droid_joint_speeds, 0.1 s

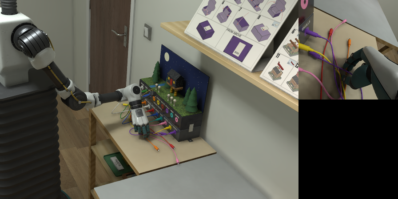R joints 25 4 60 -34 -91 117, 479 -384 17, 16 -7 -98, -41 -91 0, 18, tips 14 30 125, 23 63 126, 6 63 125, -10 40 66, -21 39 60. Torso joints 424. Base. Camera -600 -1554 1067, 60 65 -47, 76 -65 8

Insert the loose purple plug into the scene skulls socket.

[0.00, 0.00, 0.00, 0.00, 0.00, 0.00, 0.93, 0.002, 0.031, -0.001, 0.000, -0.035, 0.000, 0.000, -0.026, 0.000, 0.000, 0.000, 0.000, 0.000, 0.000, 0.000, 0.000, 0.000, 0.000, 0.00]
